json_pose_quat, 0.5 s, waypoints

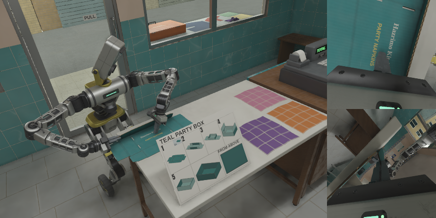R 374 -133 876, 4 98 -17, -86 12 50, 2. L 468 73 857, -4 -34 -94, -99 14 0, 0. Base. Camera 1429 -540 1732, -69 49 -54, 63 77 -10
{"right": {"position": [0.374, -0.133, 0.876], "rotation": [0.331, -0.368, 0.670, 0.553], "gripper": 0.002}, "left": {"position": [0.468, 0.073, 0.857], "rotation": [0.131, 0.645, -0.744, 0.117], "gripper": 0.000}, "base": [0.000, 0.000, 0.000]}

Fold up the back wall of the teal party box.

{"right": {"position": [0.364, -0.131, 0.879], "rotation": [0.403, -0.440, 0.635, 0.490], "gripper": 0.035}, "left": {"position": [0.468, 0.073, 0.852], "rotation": [0.132, 0.644, -0.744, 0.115]}}
